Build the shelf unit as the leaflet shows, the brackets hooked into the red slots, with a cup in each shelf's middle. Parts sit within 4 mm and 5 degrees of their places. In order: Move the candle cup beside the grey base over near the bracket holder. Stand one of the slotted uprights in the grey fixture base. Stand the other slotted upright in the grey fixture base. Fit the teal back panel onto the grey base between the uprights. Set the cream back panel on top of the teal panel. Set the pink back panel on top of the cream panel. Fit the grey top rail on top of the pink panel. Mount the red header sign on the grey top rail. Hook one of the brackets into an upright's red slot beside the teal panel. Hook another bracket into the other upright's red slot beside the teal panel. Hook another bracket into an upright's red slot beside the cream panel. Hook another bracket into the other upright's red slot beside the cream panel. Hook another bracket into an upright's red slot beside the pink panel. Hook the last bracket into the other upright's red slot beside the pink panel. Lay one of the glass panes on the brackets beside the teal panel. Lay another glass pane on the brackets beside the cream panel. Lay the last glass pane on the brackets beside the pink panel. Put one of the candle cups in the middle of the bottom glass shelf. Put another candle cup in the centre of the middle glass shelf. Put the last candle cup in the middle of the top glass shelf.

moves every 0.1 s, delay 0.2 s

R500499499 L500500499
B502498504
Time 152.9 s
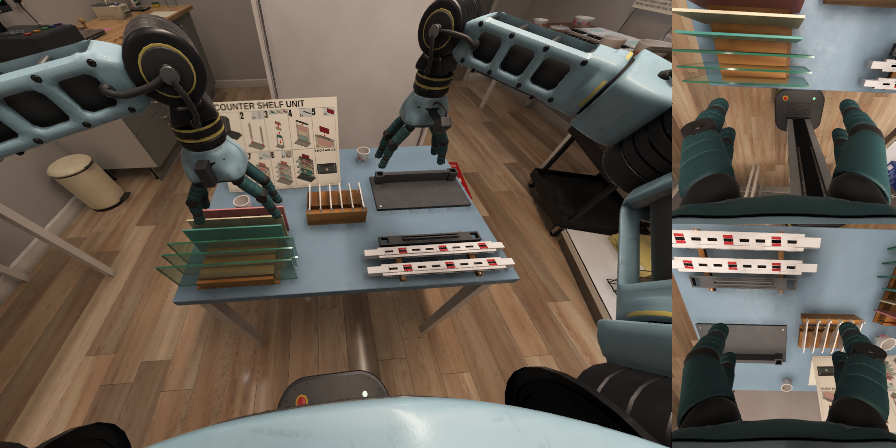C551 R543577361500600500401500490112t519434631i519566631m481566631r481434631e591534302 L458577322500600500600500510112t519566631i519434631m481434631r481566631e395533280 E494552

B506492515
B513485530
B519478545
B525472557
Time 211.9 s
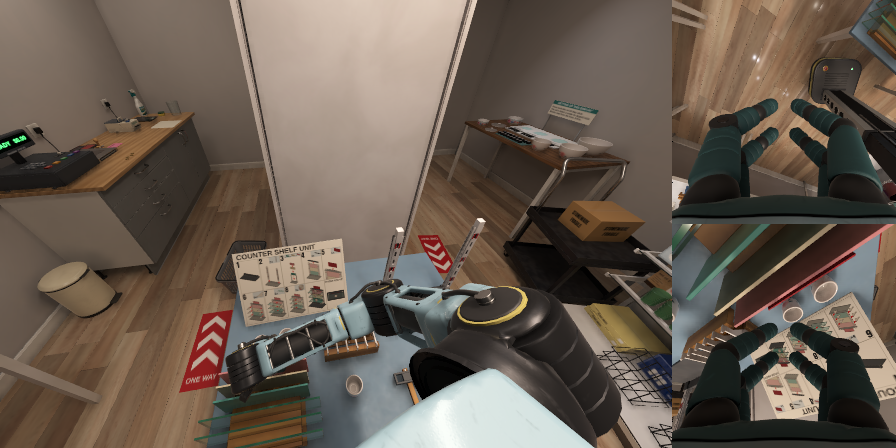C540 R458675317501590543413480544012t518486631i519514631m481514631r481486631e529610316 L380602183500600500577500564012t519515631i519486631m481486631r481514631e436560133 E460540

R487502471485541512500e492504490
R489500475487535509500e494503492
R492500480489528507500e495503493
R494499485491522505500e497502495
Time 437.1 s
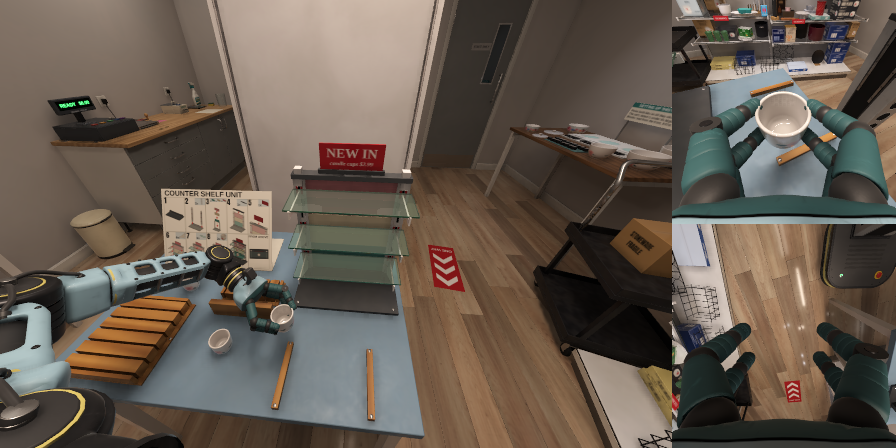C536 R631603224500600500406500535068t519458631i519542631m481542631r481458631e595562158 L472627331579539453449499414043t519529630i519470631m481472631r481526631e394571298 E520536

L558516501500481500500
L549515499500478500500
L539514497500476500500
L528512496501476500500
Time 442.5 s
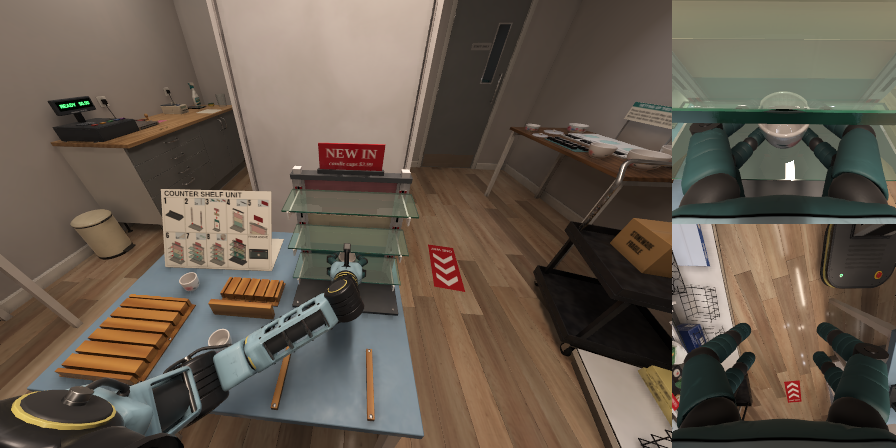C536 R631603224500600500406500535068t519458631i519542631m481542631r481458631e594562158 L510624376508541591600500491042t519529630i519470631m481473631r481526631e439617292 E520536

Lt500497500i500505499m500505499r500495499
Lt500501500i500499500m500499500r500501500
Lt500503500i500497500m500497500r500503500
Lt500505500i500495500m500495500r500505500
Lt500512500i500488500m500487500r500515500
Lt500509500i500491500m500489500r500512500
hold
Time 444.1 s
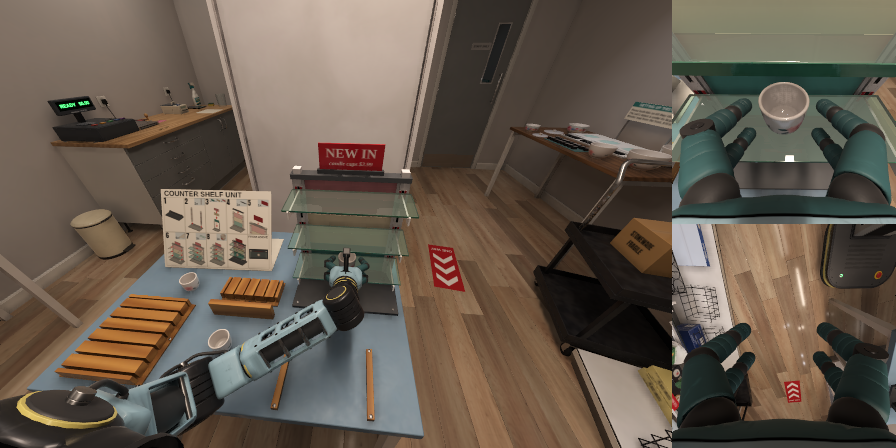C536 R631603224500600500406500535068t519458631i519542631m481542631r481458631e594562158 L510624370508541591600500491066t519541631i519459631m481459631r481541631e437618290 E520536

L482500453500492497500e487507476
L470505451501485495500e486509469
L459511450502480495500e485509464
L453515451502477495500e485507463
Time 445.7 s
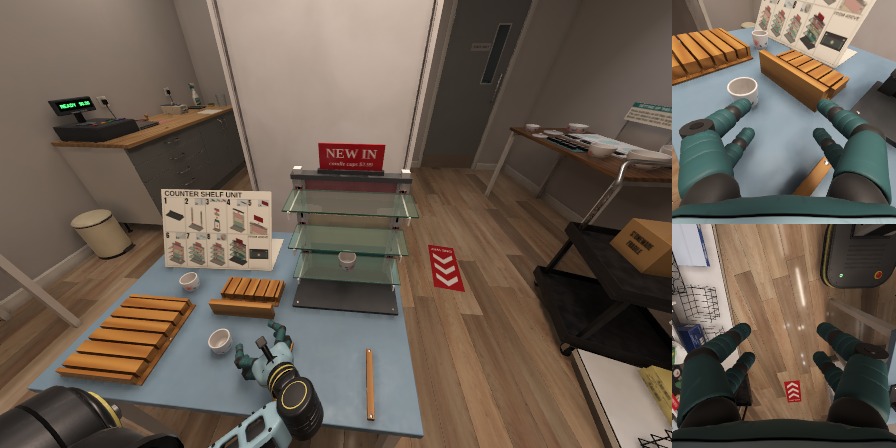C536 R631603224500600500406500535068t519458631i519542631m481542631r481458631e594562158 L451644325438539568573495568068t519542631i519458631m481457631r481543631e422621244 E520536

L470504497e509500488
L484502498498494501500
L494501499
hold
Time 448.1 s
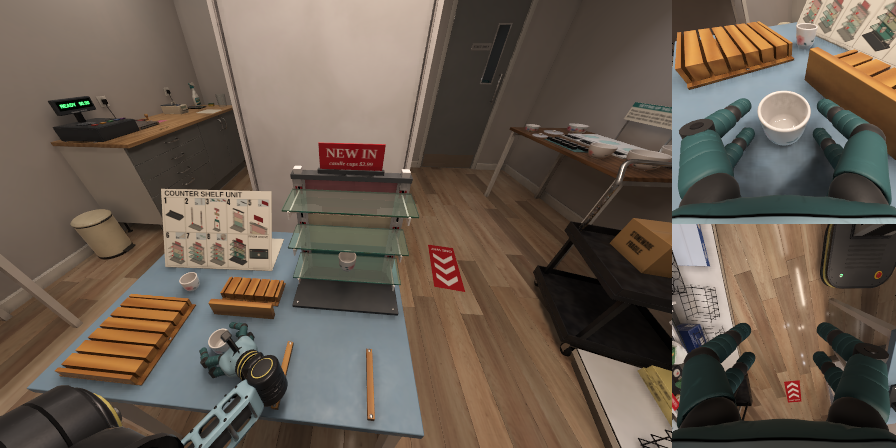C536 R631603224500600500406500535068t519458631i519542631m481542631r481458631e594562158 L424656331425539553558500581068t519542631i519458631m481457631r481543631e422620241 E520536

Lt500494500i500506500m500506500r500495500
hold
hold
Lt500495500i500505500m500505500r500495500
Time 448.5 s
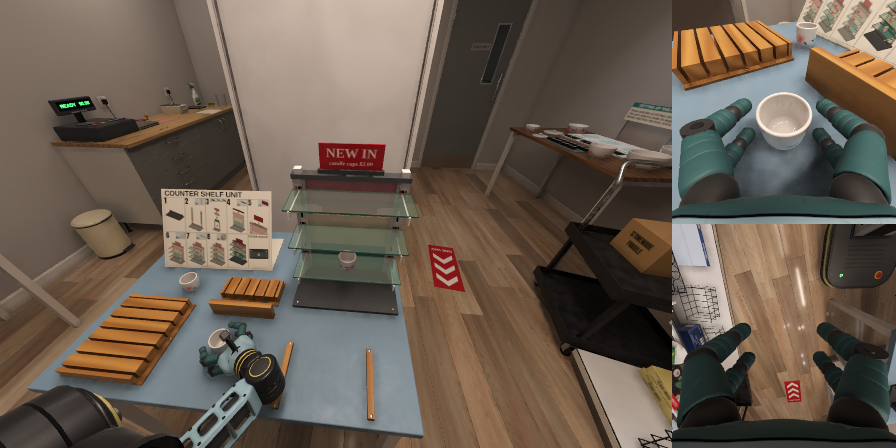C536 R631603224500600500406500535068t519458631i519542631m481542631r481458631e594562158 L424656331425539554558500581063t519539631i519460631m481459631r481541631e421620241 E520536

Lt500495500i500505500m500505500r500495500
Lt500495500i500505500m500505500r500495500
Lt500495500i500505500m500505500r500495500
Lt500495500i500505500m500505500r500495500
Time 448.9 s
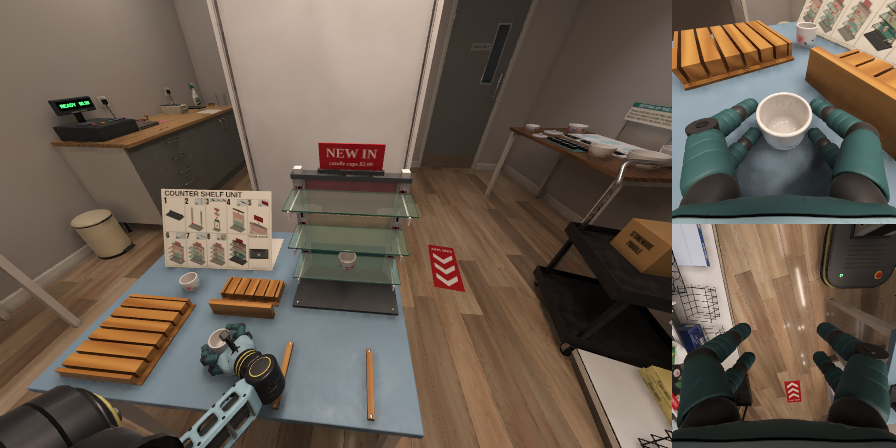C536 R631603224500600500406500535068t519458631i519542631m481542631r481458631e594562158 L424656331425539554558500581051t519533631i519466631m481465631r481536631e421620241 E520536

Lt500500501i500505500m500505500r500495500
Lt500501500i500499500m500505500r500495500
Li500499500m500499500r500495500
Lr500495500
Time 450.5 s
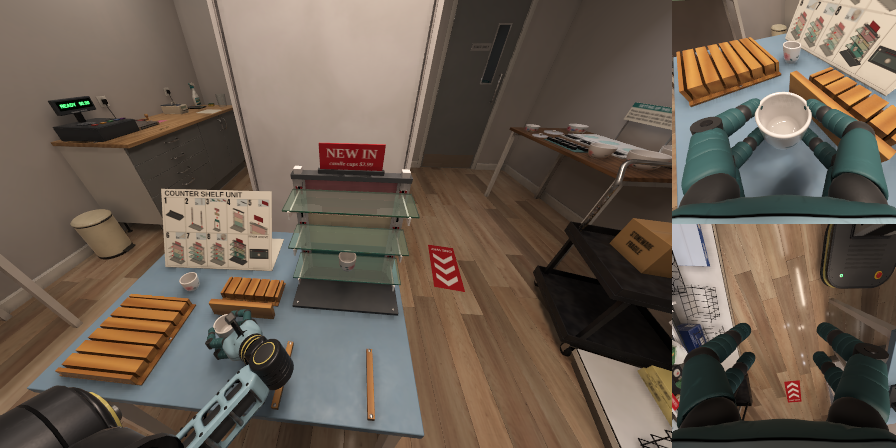C536 R631603224500600500406500535068t519458631i519542631m481542631r481458631e595562158 L432641335428540557562500578042t519528630i519470631m481472631r481526631e422621244 E520536

L558469509500515500500e519508521
L559471506500516500500
L559472505500517500500
L559471504501519500500
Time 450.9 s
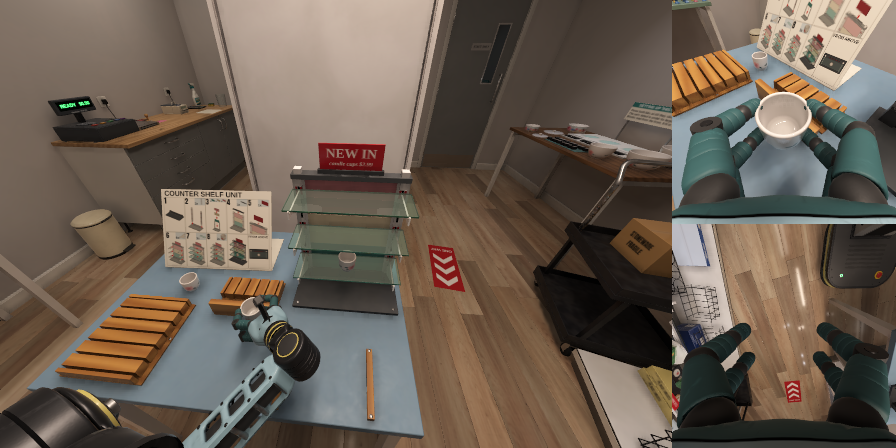C536 R631603224500600500406500535068t519458631i519542631m481542631r481458631e594562158 L451631339437539567573500568042t519528630i519470631m481472631r481526631e429624251 E520536

L559470504501520500500
L558469505501521500500e522503519
L556467506500522500500e522502521
L553465508500523500500e521501522
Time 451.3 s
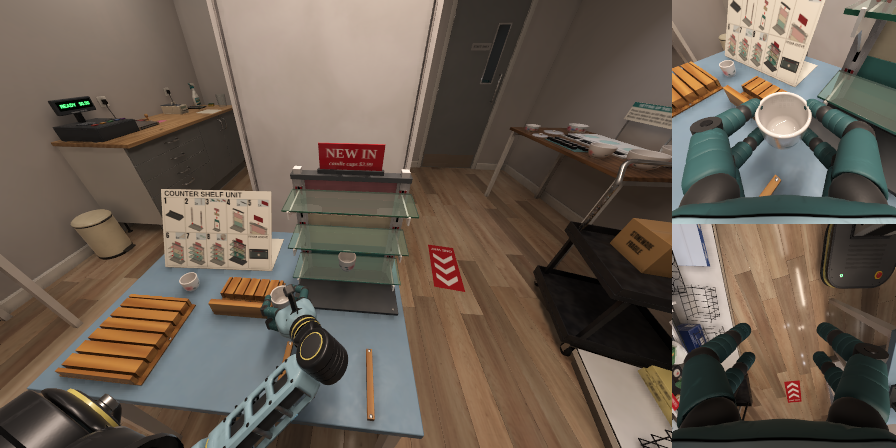C536 R631603224500600500406500535068t519458631i519542631m481542631r481458631e594562158 L471621341452539579586500552042t519528630i519470631m481472631r481526631e437626256 E520536

L551464510500523499500e521499523
L547463512500524499500
L543462513500524499500
L539461514500524500500
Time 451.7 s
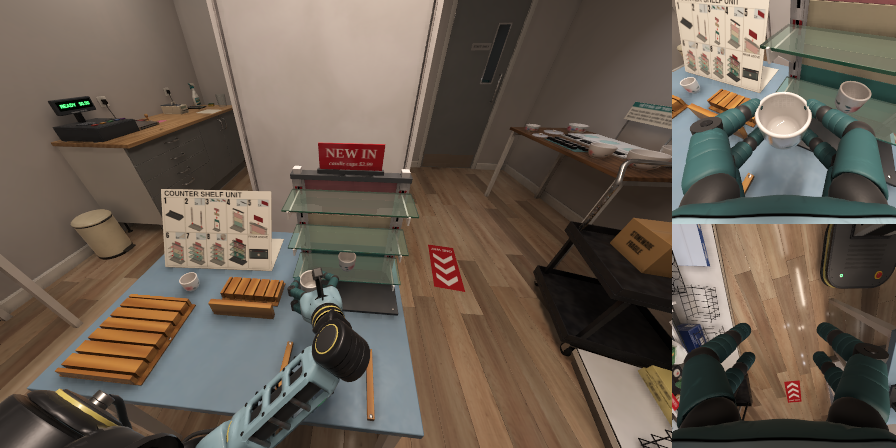C536 R631603224500600500406500535068t519458631i519542631m481542631r481458631e594562158 L489610344473539588596501529042t519528630i519470631m481472631r481526631e444627263 E520536

L535462515501524500500
L529467513501521500500
L522473511501517499500
L513483507500511499500
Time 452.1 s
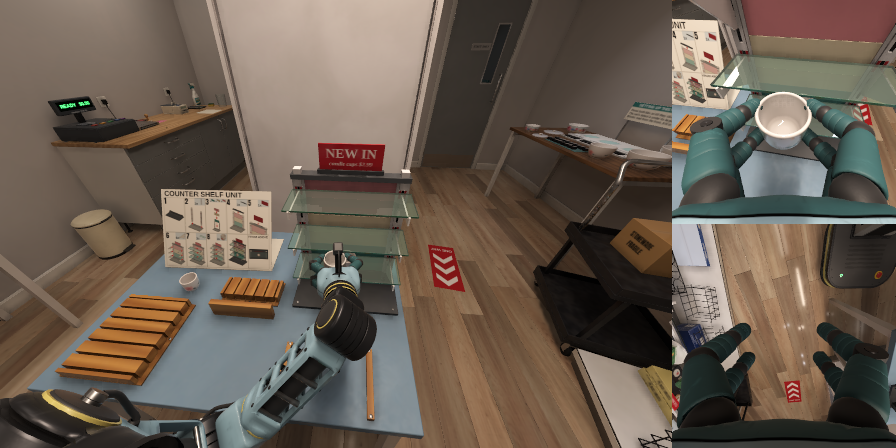C536 R631603224500600500406500535068t519458631i519542631m481542631r481458631e594562158 L503597348497539592600501503042t519528630i519470631m481472631r481526631e451625271 E520536

hold
hold
hold
hold
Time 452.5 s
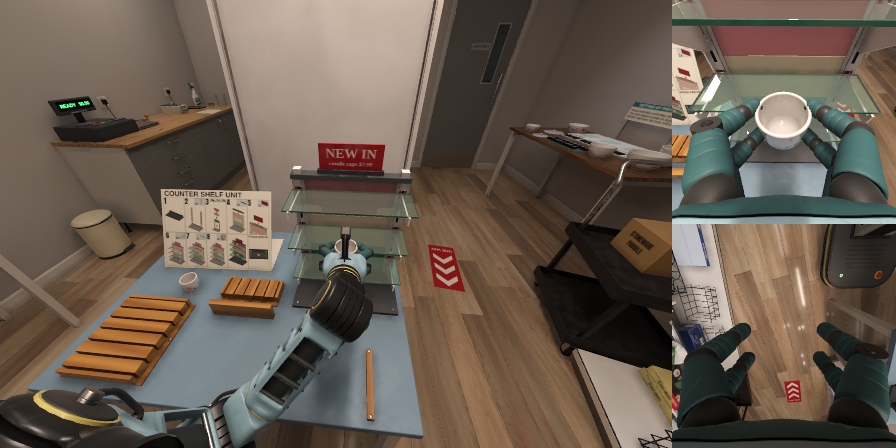C536 R631603224500600500406500535068t519458631i519542631m481542631r481458631e594562158 L508592351509539592600500491042t519528630i519470631m481472631r481526631e454624276 E520536

hold
hold
L498499499
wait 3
L499500505
L500500512499500500500
L501501521
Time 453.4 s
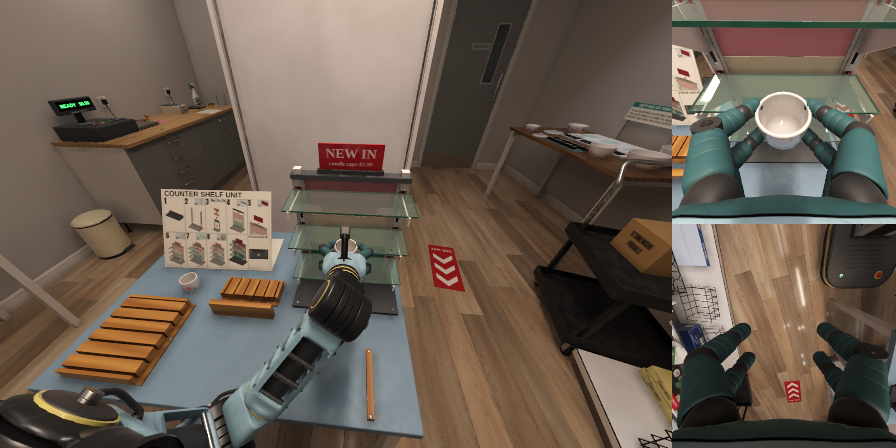C536 R631603224500600500406500535068t519458631i519542631m481542631r481458631e594562158 L508592351509539592600500490042t519528630i519470631m481472631r481526631e454624276 E520536

L501501528498500500500
L501502532
L502501533
L502501533
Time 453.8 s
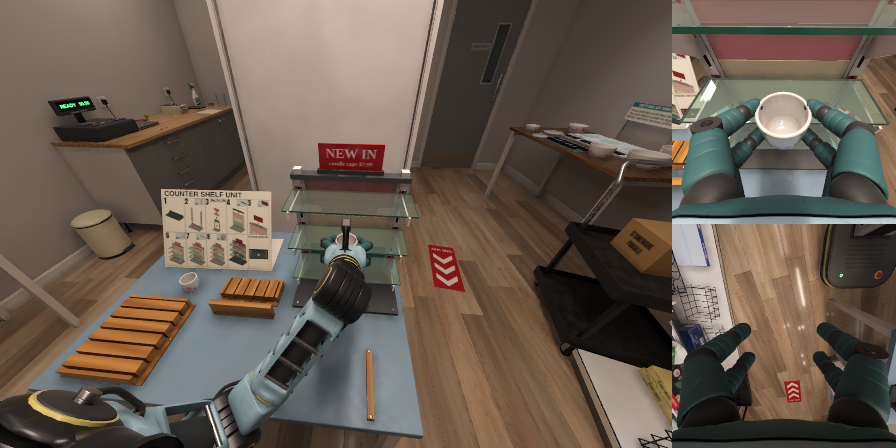C536 R631603224500600500406500535068t519458631i519542631m481542631r481458631e594562158 L508592358509541591600500491042t519528630i519470631m481472631r481526631e455623279 E520536

L502501532
L502501531
L502502528
L501503520
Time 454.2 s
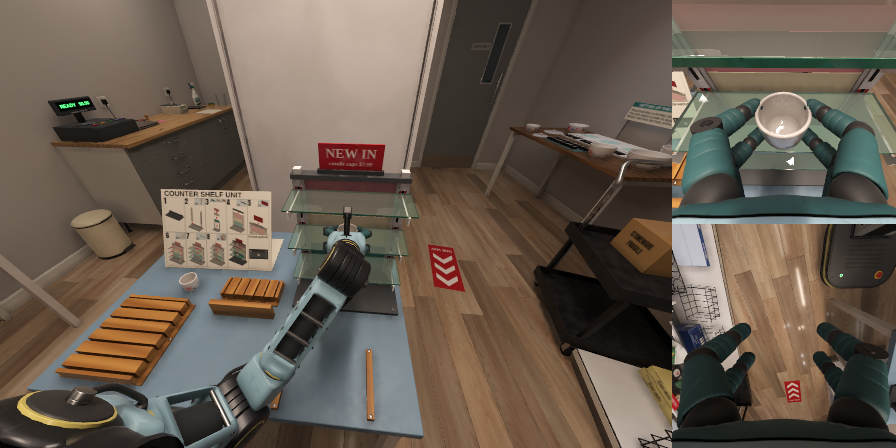C536 R631603224500600500406500535068t519458631i519542631m481542631r481458631e594562158 L509593369508541591600500491042t519528630i519470631m481472631r481526631e458621284 E520536

L500505510
hold
hold
hold
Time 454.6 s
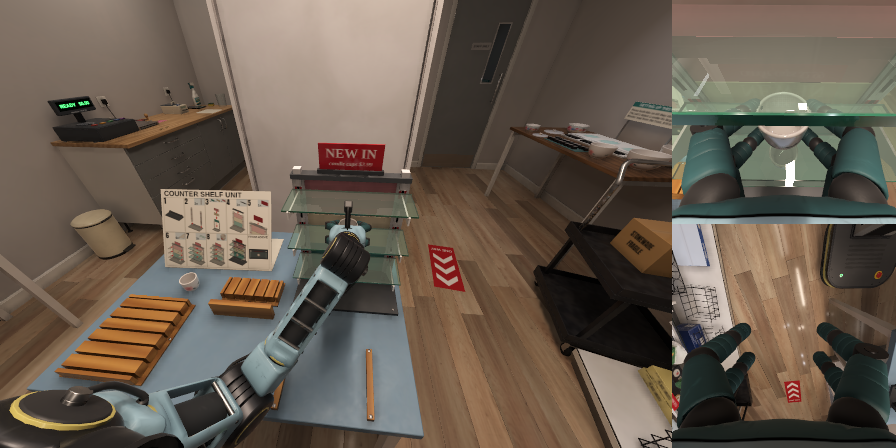C536 R631603224500600500406500535068t519458631i519542631m481542631r481458631e594562158 L510594375509541591600500491042t519528630i519470631m481472631r481526631e459619287 E520536

hold
Lt500492498i500516496m500515496r500486496
Lt500497500i500505499m500505499r500495499
Lt500501500i500499500m500499500r500501500
Lt500503500i500497500m500497500r500503500
L498500500t500505500i500495500m500495500r500505500
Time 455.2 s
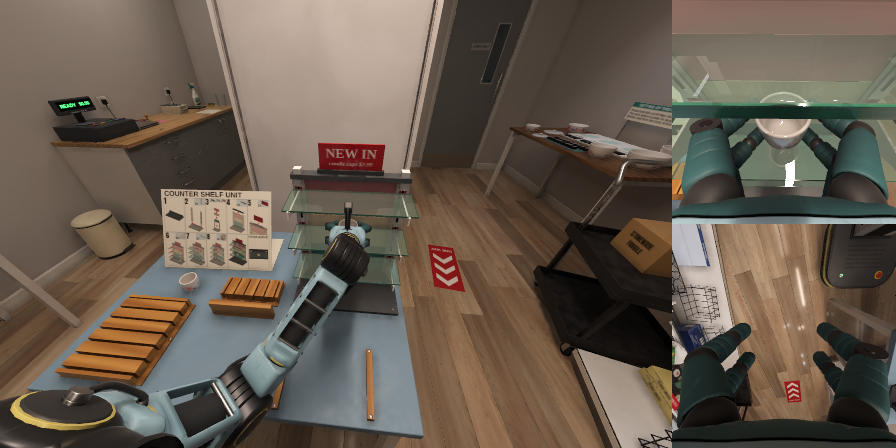C536 R631603224500600500406500535068t519458631i519542631m481542631r481458631e594562158 L510595375509541591600500490043t519529630i519469631m481471631r481527631e459619287 E520536

Lt500512500i500488500m500488500r500515500
Li500491500r500513500
Lt500507500i500494500m500493500r500509500
hold
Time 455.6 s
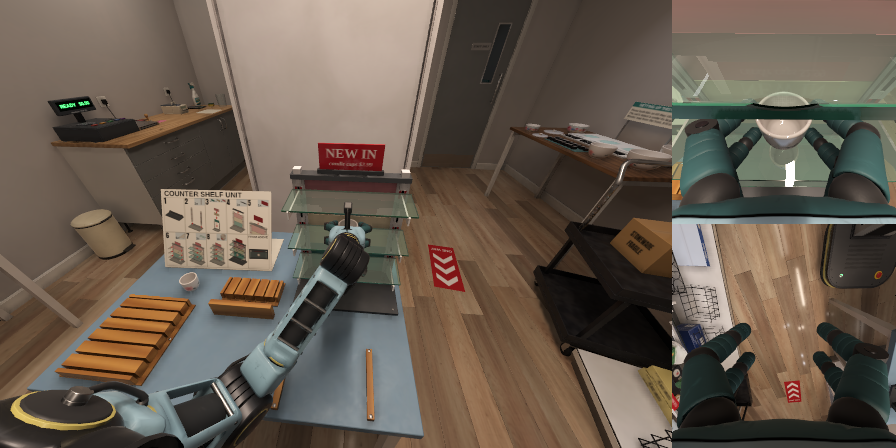C536 R631603224500600500406500535068t519458631i519542631m481542631r481458631e594562158 L510595375509541591600500490059t519537631i519462631m481464631r481535631e459619287 E520536

hold
L499500498e498500503
L498499491t500500501e497501499
L497498483
L496497472
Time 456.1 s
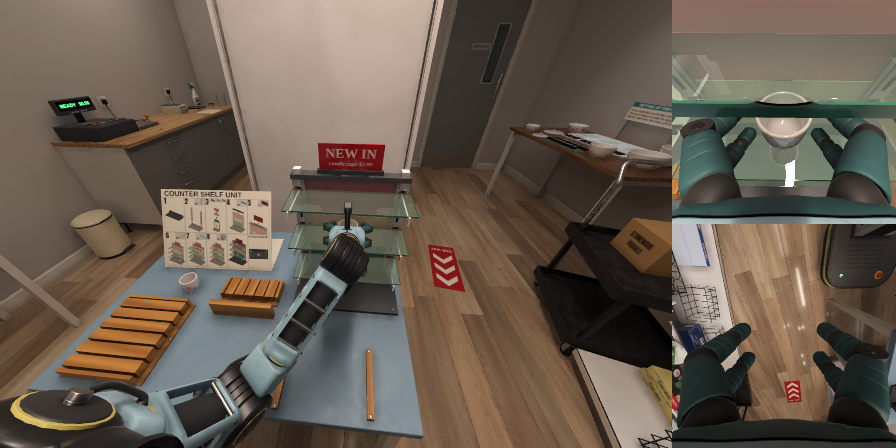C536 R631603224500600500406500535068t519458631i519542631m481542631r481458631e594562158 L510595375509541591600500490066t519541631i519459631m481459631r481541631e458619287 E520536

L495497463t500501500i500498500m500498500r500502500
L494497458
L491500458501498499500
L482508463503493496500
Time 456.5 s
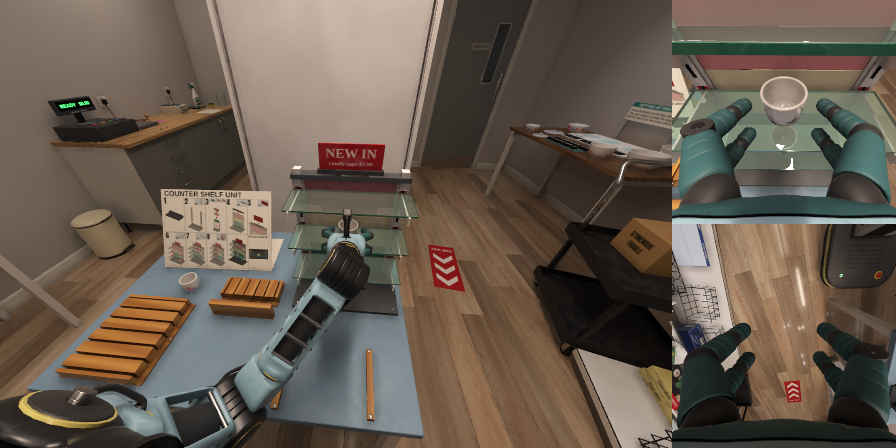C536 R631603224500600500406500535068t519458631i519542631m481542631r481458631e594562158 L509594366509541591600500490067t519542631i519458631m481459631r481541631e457621284 E520536

L473517470506488492500
L465524475508484489500
L462526478509481488500e468507461
L461526481508480488500
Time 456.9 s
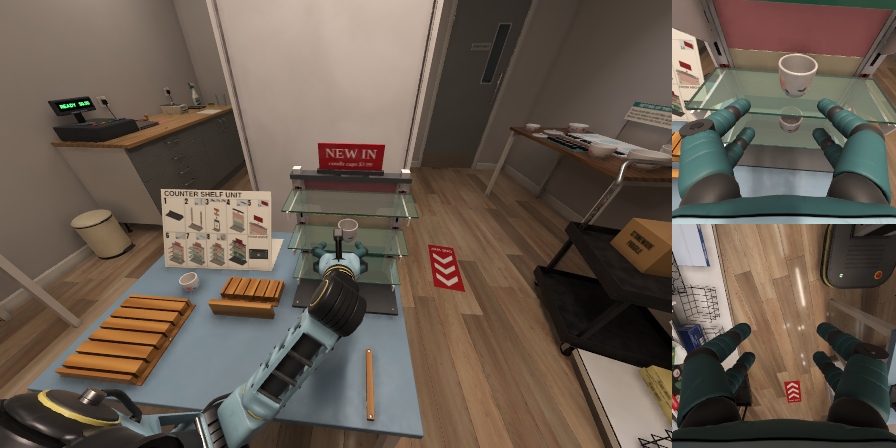C536 R631603224500600500406500535068t519458631i519542631m481542631r481458631e594562158 L503597354504537593600495498069t519542631i519457631m481458631r481542631e452625274 E520536

L462524483508479488500
L462523486507479488500
L462522487507479489500
L461521489506478489500
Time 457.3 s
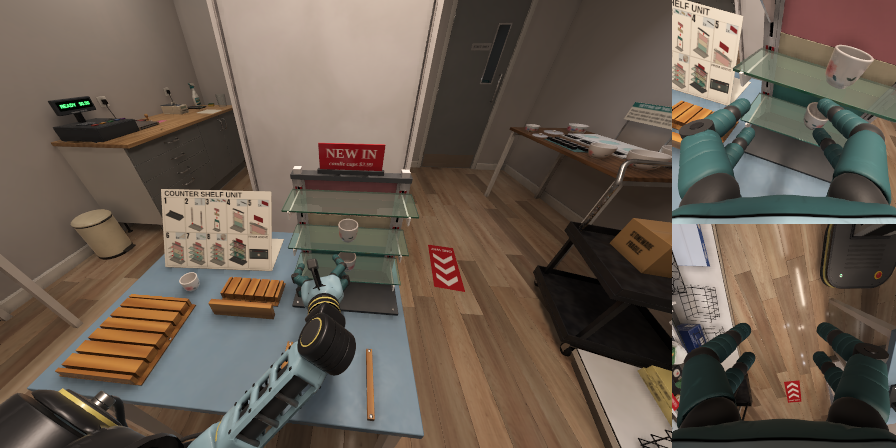C536 R631603224500600500406500535068t519458631i519542631m481542631r481458631e594562158 L491605349488529595596480518069t519542631i519457631m481458631r481542631e442627262 E520536

L461519491506478489500
L461517493505478488500
L461516495504478488500
L460515497503478488500
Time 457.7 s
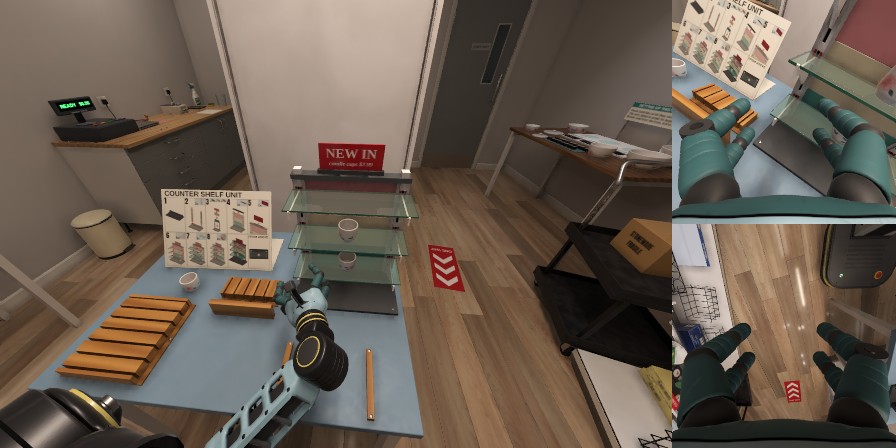C536 R631603224500600500406500535068t519458631i519542631m481542631r481458631e594562158 L478612345469525592586466539069t519542631i519457631m481458631r481542631e438626254 E520536

L460514499502478488500e506500495
L460512501501478488500e508501499
L460511502501478487500
L459509504500478487500
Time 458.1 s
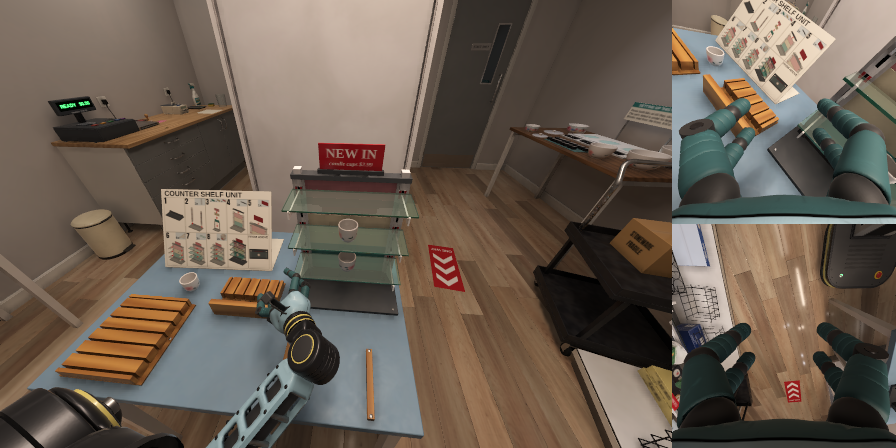C536 R631603224500600500406500535068t519458631i519542631m481542631r481458631e594562158 L465617344451528583569454556069t519542631i519457631m481458631r481542631e438626250 E520536

L459508506500479487500
L458507507499479486500
L459506509499480486500
L458505510499480485500
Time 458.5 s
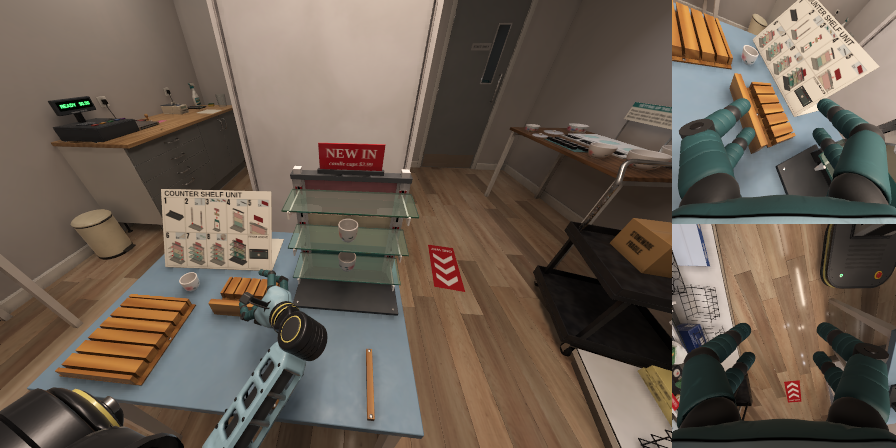C536 R631603224500600500406500535068t519458631i519542631m481542631r481458631e594562158 L451620345437536569546445570069t519542631i519457631m481458631r481542631e442626250 E520536

L458504512498480485500e515501523
L458503513498481484500e514500528
L458502514498481484500e513499532
L458502515498482483500e512498535
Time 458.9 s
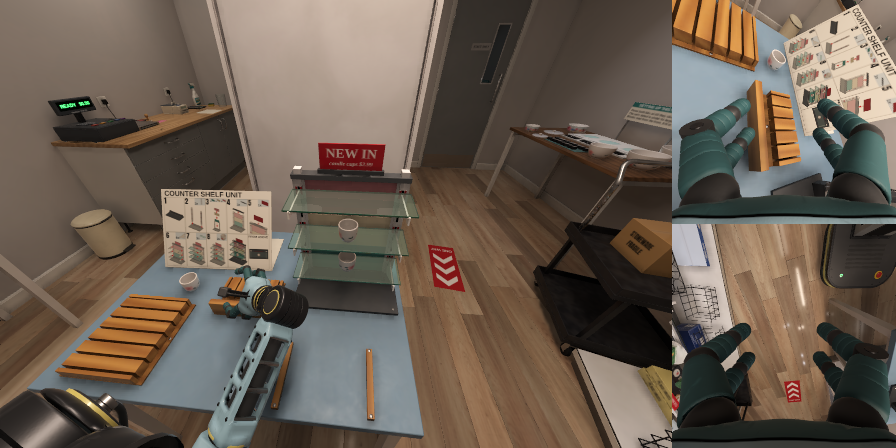C536 R631603224500600500406500535068t519458631i519542631m481542631r481458631e594562158 L437622349430548553519441579069t519542631i519457631m481458631r481542631e447627255 E520536

L458501516499483482500e510496538
L458500517499483482500e512493541
L458500517499484482500e518490544
L459500518500484481500e519486546
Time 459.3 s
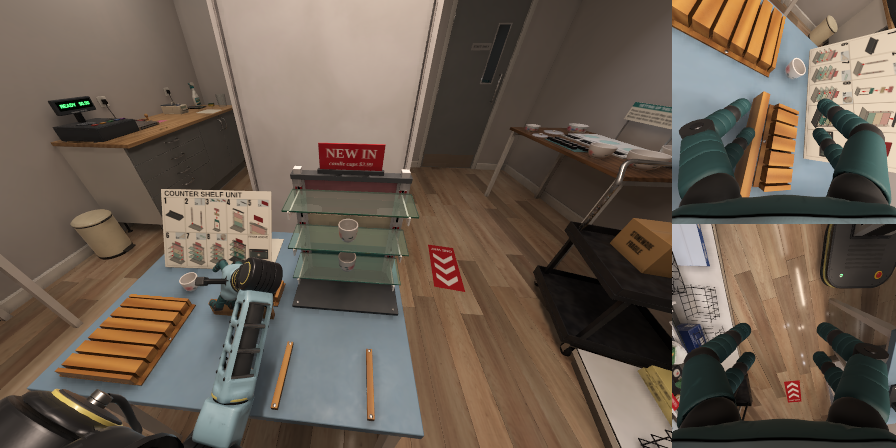C536 R631603224500600500406500535068t519458631i519542631m481542631r481458631e594562158 L424623353432563537490442581069t519542631i519457631m481458631r481542631e451626265 E520536

L460500518500485481500e519482549
L461500518501485481500e514477550
L461500519502485481500e510473551
L462500519503485481500e504470550
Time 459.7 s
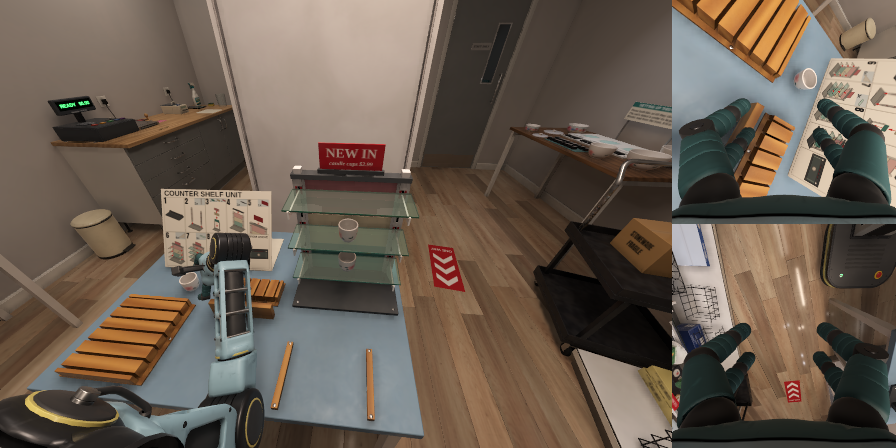C536 R631603224500600500406500535068t519458631i519542631m481542631r481458631e594562158 L410623359441577525464448577069t519542631i519457631m481458631r481542631e457622280 E520536

L463500519503486480500e500467549
L465500518504486480500e491467545
L466500517505486481500e487466542
L467501516506486481500e485465538
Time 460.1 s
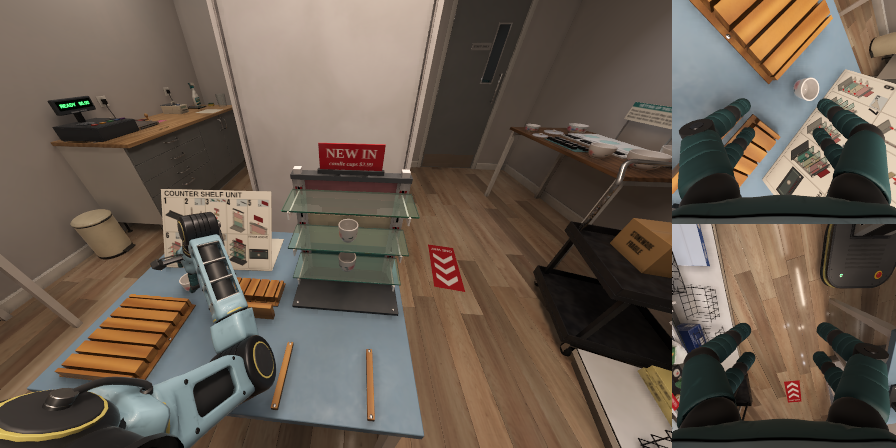C536 R631603224500600500406500535068t519458631i519542631m481542631r481458631e594562158 L399624365456588517440457568069t519542631i519457631m481458631r481542631e459613297 E520536

L468503516507486481500
L470504515508486482500
L472505514509486482500e476471523
L474506512509485483500e478471520
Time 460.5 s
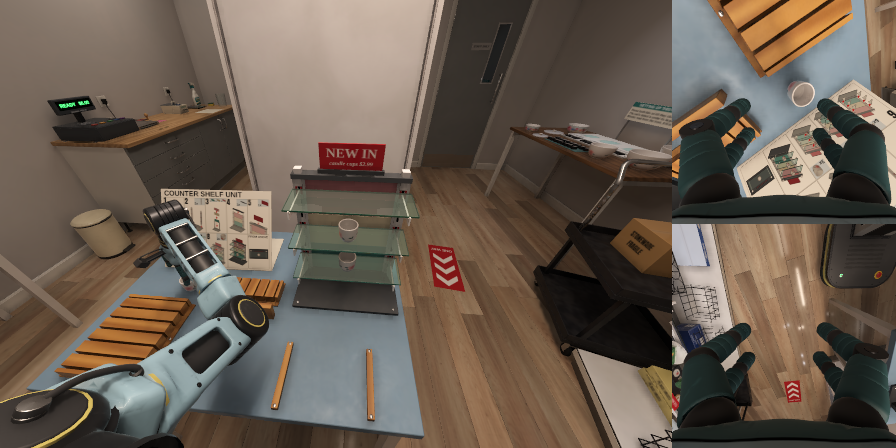C536 R631603224500600500406500535068t519458631i519542631m481542631r481458631e594562158 L389626371474595517422469554069t519542631i519457631m481458631r481542631e455602310 E520536

L476508511510485483500e478474516
L479510509511485484500
L480512507511484485500
L482515505512484486500
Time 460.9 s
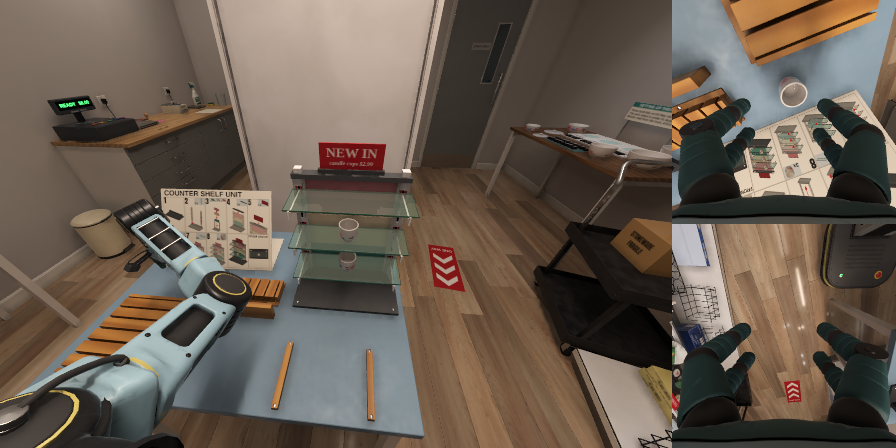C536 R631603224500600500406500535068t519458631i519542631m481542631r481458631e594562158 L381628375490597523409482537069t519542631i519457631m481458631r481542631e447592317 E520536

L484517504512484486500
L488518502511486489500
L491516500508488491500e494493502
L494511499505492495500e498493503
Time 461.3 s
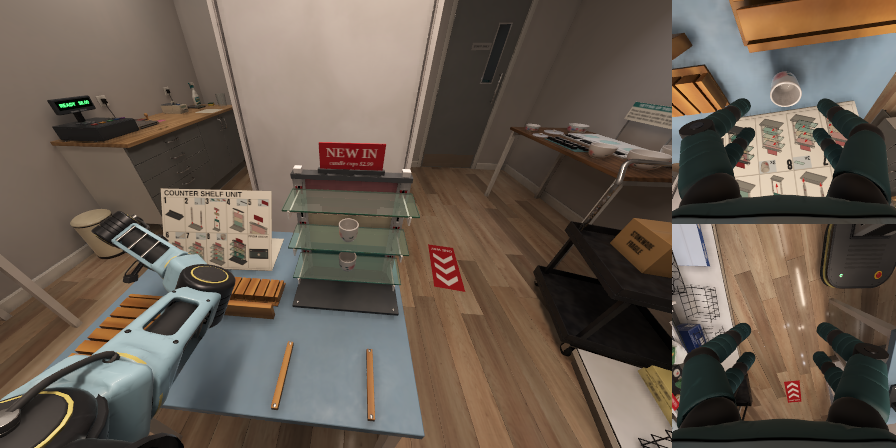C536 R631603224500600500406500535068t519458631i519542631m481542631r481458631e595562158 L376633377502594535402495519069t519542631i519457631m481458631r481542631e440588319 E520536

hold
hold
hold
hold
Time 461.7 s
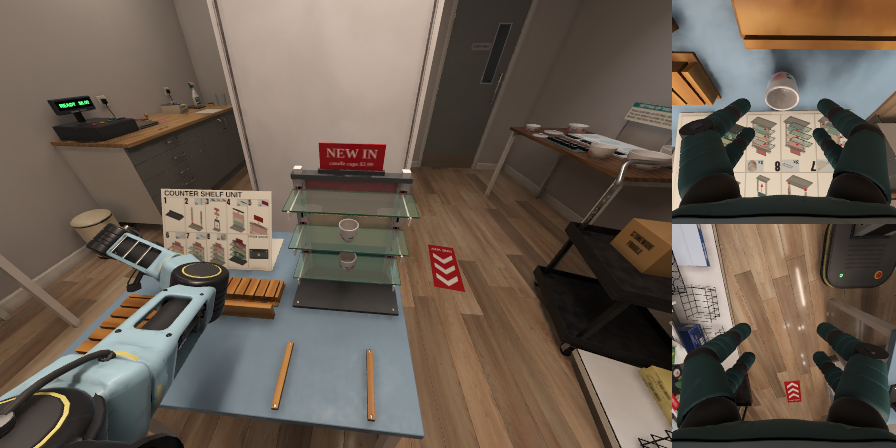C536 R631603224500600500406500535068t519458631i519542631m481542631r481458631e595562158 L374637378504591541400500510069t519542631i519457631m481458631r481542631e439587319 E520536

hold
hold
L501499499
L501498499
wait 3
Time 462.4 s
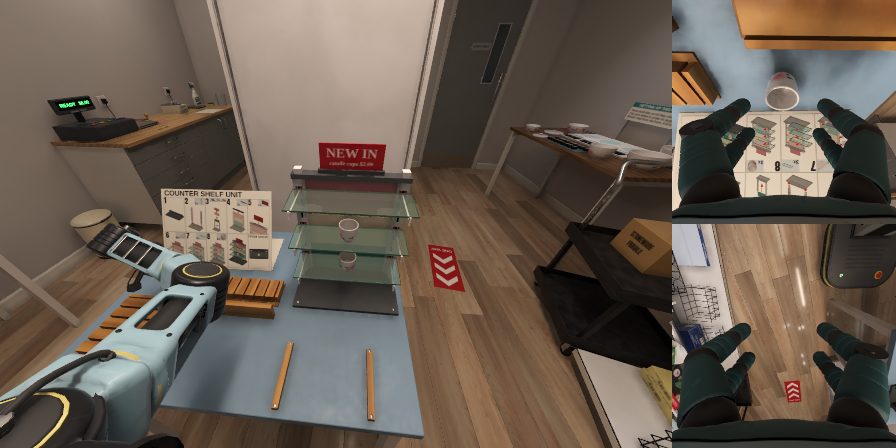C536 R631603224500600500406500535068t519458631i519542631m481542631r481458631e595562158 L374637378504591541400500510069t519542631i519457631m481458631r481542631e439587319 E520536

L500505500
L501511502
L502519504
L502523505
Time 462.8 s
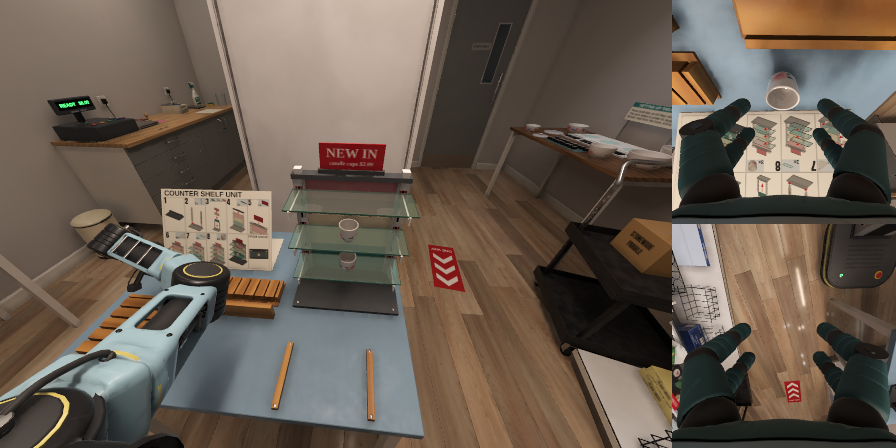C536 R631603224500600500406500535068t519458631i519542631m481542631r481458631e595562158 L374637378504591541400500510069t519542631i519457631m481458631r481542631e439587319 E520536

L501525506
L501525507
L501524508
L501524508
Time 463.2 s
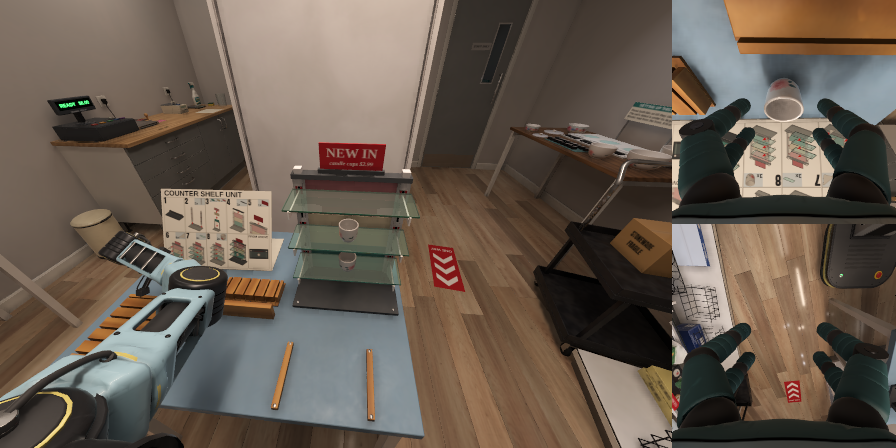C536 R631603224500600500406500535068t519458631i519542631m481542631r481458631e595562158 L375645380504591541400500510069t519542631i519457631m481458631r481542631e438588318 E520536

L500520507e490499499
L501516506e491498500
L500509503e495497501
L500504501
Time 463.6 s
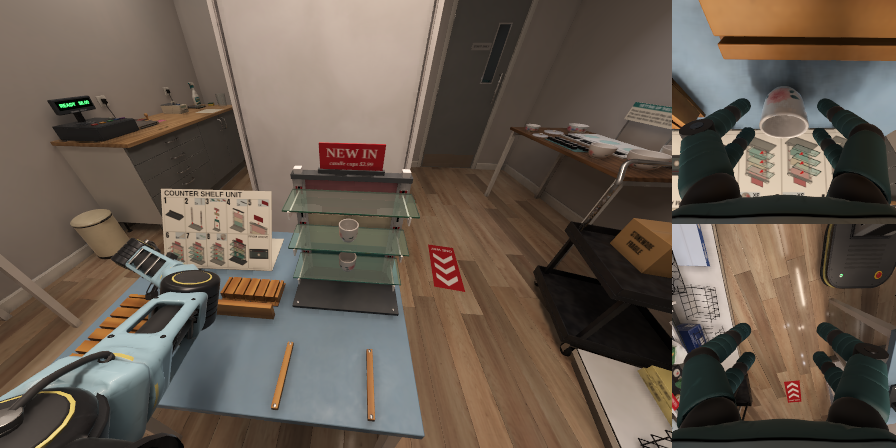C536 R631603224500600500406500535068t519458631i519542631m481542631r481458631e595562158 L375653383504591540400500510069t519542631i519457631m481458631r481542631e435590317 E520536

hold
Lt500495500i500505500m500505500r500495500
hold
Li500505500m500505500r500495500
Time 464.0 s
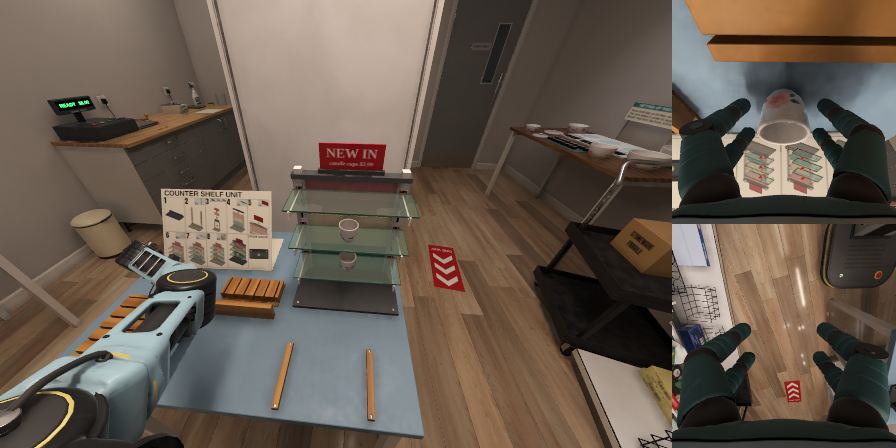C536 R631603224500600500406500535068t519458631i519542631m481542631r481458631e595562158 L375655383504591541400500510069t519542631i519457631m481458631r481542631e434589317 E520536

Lt500495500i500505500m500505500r500495500
Lt500495500i500505500m500505500r500495500
Lt500495500i500505500m500505500r500495500
Lt500495500i500505500m500505500r500495500
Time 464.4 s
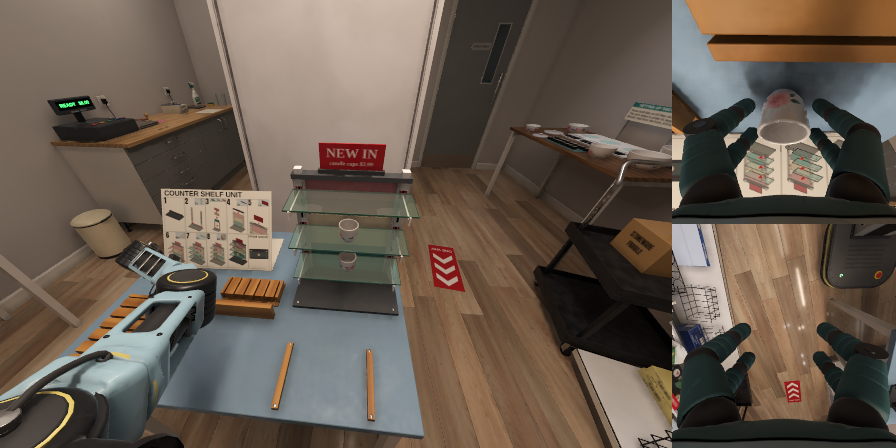C536 R631603224500600500406500535068t519458631i519542631m481542631r481458631e595562158 L375655383504591541400500510057t519536631i519463631m481463631r481537631e434589317 E520536

Lt500495500i500505500m500505500r500495500
Lt500495500i500505500m500505500r500495500
Lt500495500i500505500m500505500r500495500
Lt500495500i500505500m500505500r500495500
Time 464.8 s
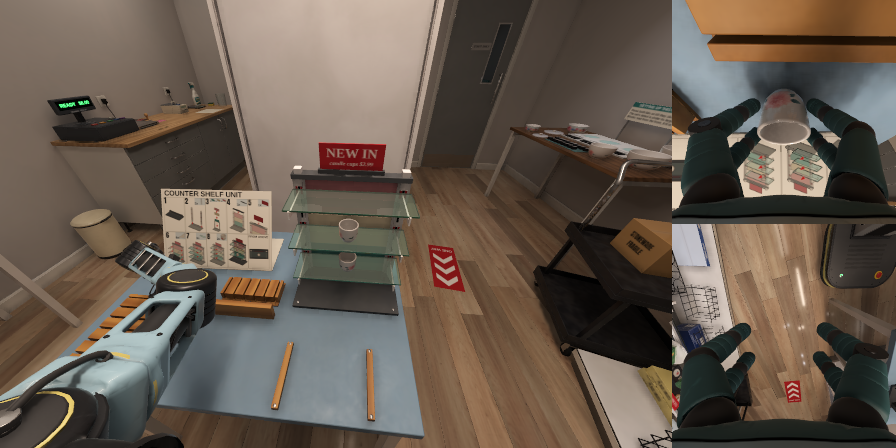C536 R631603224500600500406500535068t519458631i519542631m481542631r481458631e595562158 L375655383504591541400500510046t519530631i519468631m481469631r481531631e434589317 E520536

Lt500495500i500505500m500505500r500495500
Lt500495500i500505500m500505500r500495500
Lt499500500i500499500m500501500r500495500
Lt500497499i500504499m500504499r500496499
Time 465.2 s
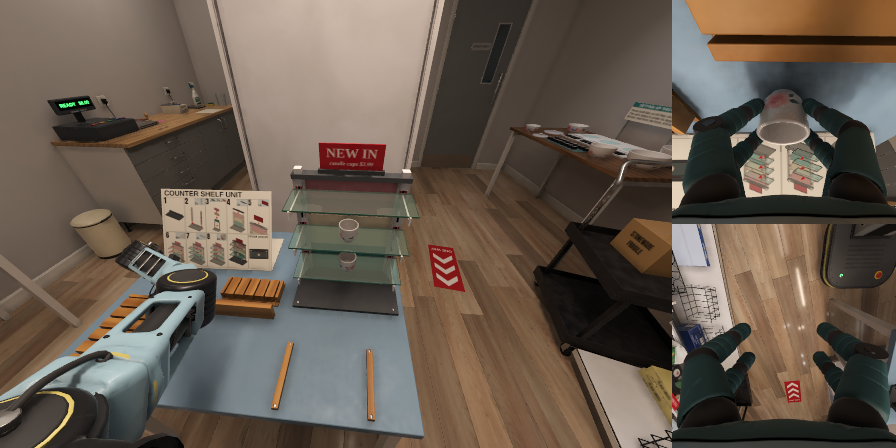C536 R631603224500600500406500535068t519458631i519542631m481542631r481458631e595562158 L375655383504591541400500510036t519525632i519473631m481473631r481526631e434589317 E520536

Lt500492498i500512497m500512497r500489497
Lt500489497i500516496m500517495r500487496
Lr500487496
L500498499m500515496
L500494499m500514496
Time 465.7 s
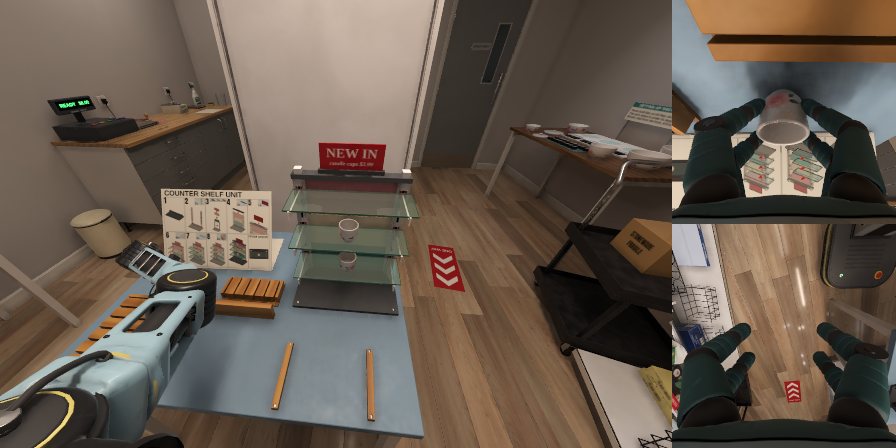C536 R631603224500600500406500535068t519458631i519542631m481542631r481458631e595562158 L375655383504591541400500510034t519524631i519474631m481475631r481524631e434589317 E520536

L500486499
L502473497
L504460495500498499500
L508448490500495499500t500490497i500515496m500515496r500487496
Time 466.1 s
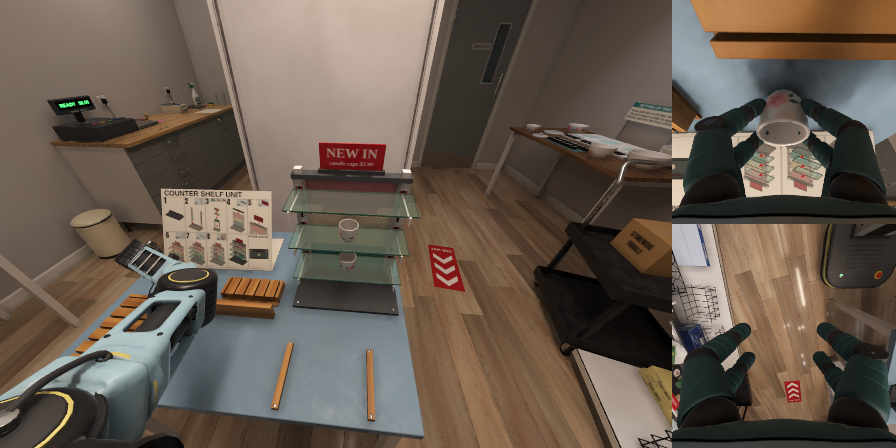C536 R631603224500600500406500535068t519458631i519542631m481542631r481458631e595562158 L375653383504591541400500510034t519524631i519474631m481475631r481524631e434588318 E520536

L512440485500491500500t500489496i500517495m500517495r500485495
L515436483500489500500t500487496i500519494m500519494r500483494
L516434483500487500500i500520493m500520493r500482494e535480508
L515433485500487499500e529479506
